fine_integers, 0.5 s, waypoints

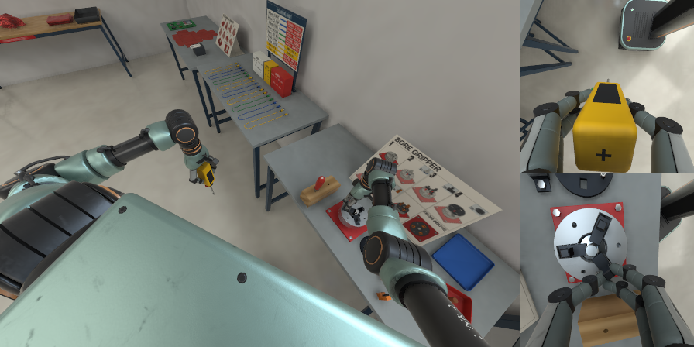R 574 -192 106, -15 1 -99, -77 62 12, 0, tips 0 -10 145, 12 11 147, -12 0 143. L 353 374 279, 0 -1 -100, -100 0 0, 36, tips 0 26 145, 12 -27 147, -12 -27 146. Base. Camera 118 33 830, 50 24 -83, 43 -90 0
57413,-19211,10626,13033,-27146,-1160,0,0,-950,14488,1152,1124,14718,-1151,12,14307,35315,37380,27935,22139,-22230,57,3581,0,2605,14489,1152,-2680,14667,-1151,-2691,14644,0,0,0

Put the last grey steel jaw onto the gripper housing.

57367,-19350,9789,13057,-27143,-1228,0,0,140,13998,1151,-483,13999,-1151,-169,14162,35338,37335,28037,22172,-22186,71,2057,0,123,13557,1152,-575,14042,-1152,-596,13930,1,0,0
